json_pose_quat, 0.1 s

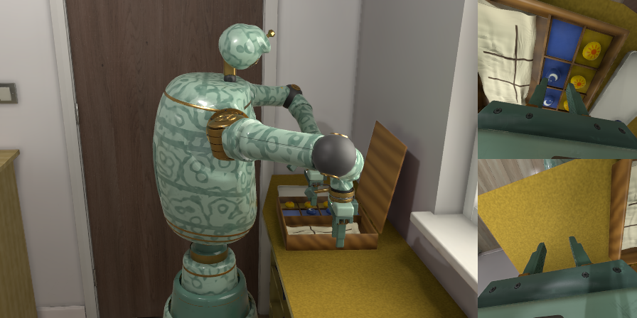R 369 -215 137, 0 1 -100, 0 100 1, 46. L 365 172 84, 0 0 -100, -2 100 0, 37. Base. Camera 55 -1457 808, 3 94 -33, 100 -3 0
{"right": {"position": [0.369, -0.215, 0.137], "rotation": [0.001, -0.002, -1.000, -0.006], "gripper": 0.046}, "left": {"position": [0.365, 0.172, 0.084], "rotation": [0.000, -0.011, 1.000, -0.002], "gripper": 0.037}, "base": [0.000, 0.000, 0.000]}

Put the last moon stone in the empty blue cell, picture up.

{"right": {"position": [0.369, -0.215, 0.138]}, "left": {"position": [0.384, 0.210, 0.090], "rotation": [0.000, -0.051, 0.999, -0.002]}}
